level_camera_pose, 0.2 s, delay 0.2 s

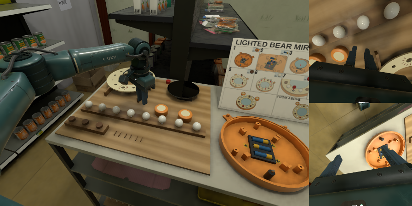R 435 245 93, -14 99 9, -86 -17 49, 110. L -50 381 490, 0 100 -1, -65 0 76, 22. Base. Head 17 39. Camera 448, 0 63 78, 100 0 0
R609561273486599509414483549110 L487595373500600499435500576022 B500500500 E500500

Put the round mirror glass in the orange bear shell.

R606564274473595514421470554110
